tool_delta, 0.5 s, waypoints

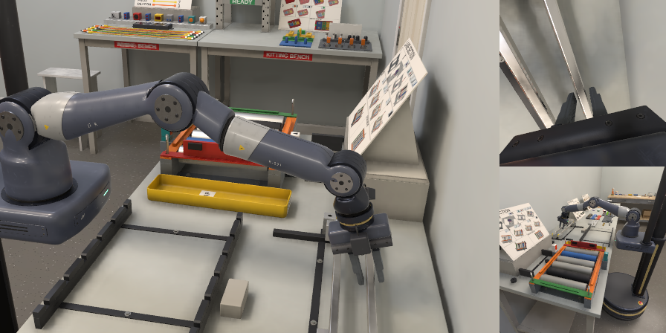R 251 614 848, 31 95 -6, 94 -31 -16, 28. Base. Camera 666, 1 42 91, 100 -3 0

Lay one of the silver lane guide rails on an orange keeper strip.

R500503492501500500472 B500500500
